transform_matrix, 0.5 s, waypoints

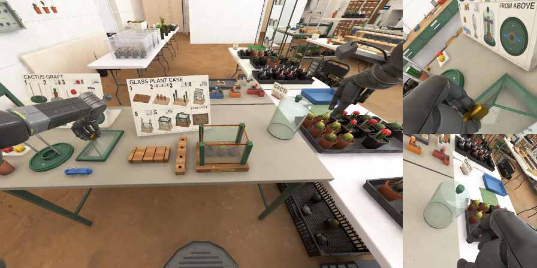R 460 -419 300, 0 0 -100, 88 -48 0, 16, tips 15 25 124, 15 69 126, 6 43 74, -10 40 66, -22 39 60. L 588 515 76, 0 5 -100, -16 -99 -5, 7, tips 16 -34 125, 21 -57 126, 4 -56 125, -13 -53 122, -28 -52 109. Base. Head -1 40. Camera 110 -2 536, 72 -1 -69, -1 -100 0
right matrix: 0.483 0.876 0.003 0.460 0.876 -0.483 -0.001 -0.419 0.001 0.003 -1.000 0.300; gripper: 0.016; thumb: 0.015 0.025 0.124; index: 0.015 0.069 0.126; middle: 0.006 0.043 0.074; ring: -0.010 0.040 0.066; little: -0.022 0.039 0.060
left matrix: 0.988 -0.157 0.004 0.588 -0.157 -0.986 0.052 0.515 -0.004 -0.052 -0.999 0.076; gripper: 0.007; thumb: 0.016 -0.034 0.125; index: 0.021 -0.057 0.126; middle: 0.004 -0.056 0.125; ring: -0.013 -0.053 0.122; little: -0.028 -0.052 0.109
base: 0.000 0.000 0.000
head: -0.012 0.700

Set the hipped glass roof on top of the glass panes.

right matrix: 0.483 0.876 0.002 0.459 0.876 -0.483 0.000 -0.418 0.001 0.002 -1.000 0.300; index: 0.015 0.068 0.126; little: -0.021 0.039 0.060
left matrix: 0.962 -0.273 0.013 0.583 -0.273 -0.961 0.050 0.478 -0.001 -0.052 -0.999 0.134; gripper: 0.000; thumb: 0.017 -0.053 0.118; index: 0.020 -0.045 0.122; middle: 0.004 -0.052 0.124; ring: -0.012 -0.049 0.120
head: -0.013 0.700
